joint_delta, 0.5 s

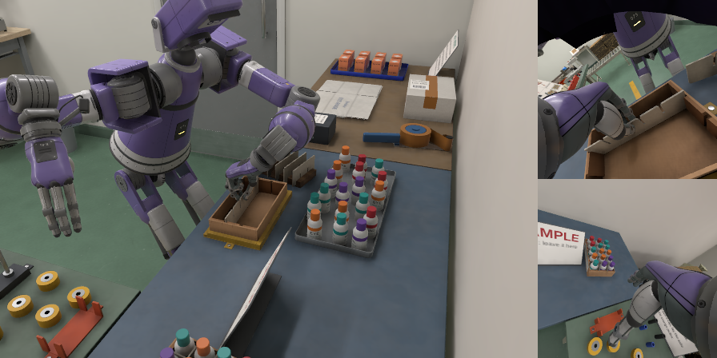R joints 125 112 -66 115 -100 86 -150, 330 -540 274, 0 0 -100, 86 -50 0, 96, tips 15 -12 123, 21 106 124, 4 106 125, -13 107 122. L joints 100 7 -81 84 112 -93 -86, 361 -88 64, -5 -2 -100, 96 29 -5, 3, tips 15 -36 124, 24 -54 126, 6 -55 125, -11 -43 56. Torso joints 407. Base. Camera 1017 -839 741, -51 68 -53, 81 59 -2

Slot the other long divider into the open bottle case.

R500500499501500499501500 L526577523609540482536518t500508500i500489500m501490500r501502509 B500500500
